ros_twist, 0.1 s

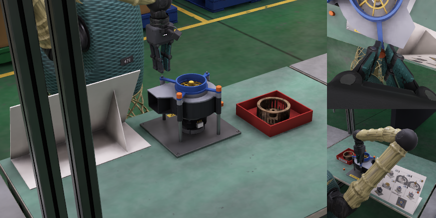R 509 -76 223, 0 -1 -100, -11 -99 1, 13. Base. Camera 1816 -1129 987, -68 55 -49, 64 76 -4

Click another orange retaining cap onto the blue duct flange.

twist: {linear: {x: 0.000, y: 0.001, z: -0.070}, angular: {x: 0.00, y: 0.00, z: 0.00}}
gripper: {position: 0.008}
cmd_vel: {linear: {x: 0.000, y: 0.000}, angular: {z: 0.00}}
